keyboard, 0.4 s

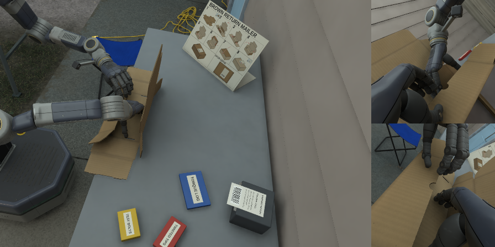R -84 829 645, 16 99 -1, 17 -2 99, 96, tips 15 -12 122, 21 106 124, 4 107 125, -12 107 122, -28 104 103. L -134 792 745, 48 70 -53, -38 71 59, 30, tips 16 -27 121, 21 -72 125, 4 -72 126, -12 -72 122, -28 -75 109. Base. Camera 1663, 12 77 62, 99 -15 0

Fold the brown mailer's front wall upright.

R> x8 middle 0 -3 0 L> z28 thumb -1 6 1
